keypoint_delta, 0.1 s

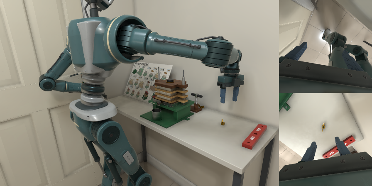R 418 324 831, 0 100 -1, 97 1 25, 58. L -299 523 1143, 4 99 -10, 83 -9 -55, 110. Base. Camera 1239, -2 30 95, 100 7 0

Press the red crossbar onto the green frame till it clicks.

R530523471497500525502500474 L500500500500500500500500500 B500500500
